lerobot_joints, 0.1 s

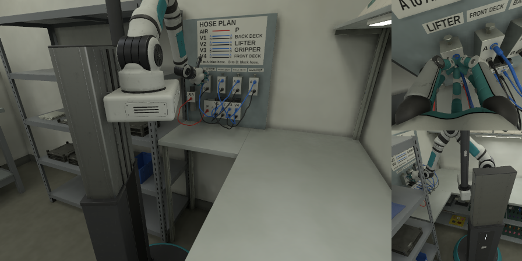R joints -77 39 114 25 -46 143, 295 660 327, 51 80 -32, 20 -47 -86, 9, tips 0 -13 147, 13 -4 146, 7 9 146, -7 10 147, -12 -4 147. Torso joints 895. Base. Camera 224 -713 530, 1 93 -37, 100 -2 -2
{"j1.pos": -76.7, "j2.pos": 38.9, "j3.pos": 114.2, "j4.pos": 25.5, "j5.pos": -46.4, "j6.pos": 143.1, "grip.pos": 6, "thumb_x.pos": 0.0, "thumb_y.pos": -12.7, "thumb_z.pos": 146.7, "index_x.pos": 12.6, "index_y.pos": -4.1, "index_z.pos": 146.3, "middle_x.pos": 7.4, "middle_y.pos": 9.2, "middle_z.pos": 146.2, "ring_x.pos": -7.3, "ring_y.pos": 10.2, "ring_z.pos": 146.9, "little_x.pos": -12.4, "little_y.pos": -3.8, "little_z.pos": 147.1, "t1.pos": 895.3, "forward.pos": 0.0, "left.pos": 0.0, "turn_left.pos": 0.0}

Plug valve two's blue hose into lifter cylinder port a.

{"j1.pos": -76.7, "j2.pos": 38.8, "j3.pos": 114.8, "j4.pos": 25.3, "j5.pos": -47.3, "j6.pos": 143.2, "grip.pos": 0, "thumb_x.pos": 0.0, "thumb_y.pos": -13.1, "thumb_z.pos": 146.4, "index_x.pos": 13.1, "index_y.pos": -3.9, "index_z.pos": 146.5, "middle_x.pos": -2.4, "middle_y.pos": 7.0, "middle_z.pos": 142.5, "ring_x.pos": 6.7, "ring_y.pos": 6.3, "ring_z.pos": 138.9, "little_x.pos": -12.7, "little_y.pos": -3.6, "little_z.pos": 146.3, "t1.pos": 895.3, "forward.pos": 0.0, "left.pos": 0.0, "turn_left.pos": 0.0}
